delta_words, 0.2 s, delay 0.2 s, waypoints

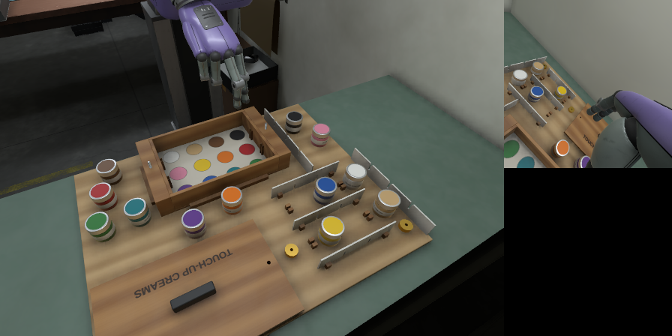R -50 297 460, -2 100 0, 58 1 -81, 91, tips 15 -5 122, 24 100 120, 6 101 123, -8 32 79, -18 33 71. Base. Camera 1384, 0 75 66, 100 0 0

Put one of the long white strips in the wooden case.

R right 31 down 35 away 22 tipaway 1 ccw 16 tipleft 1 close 30t500517500i500487503m500482500r500500499l501500500
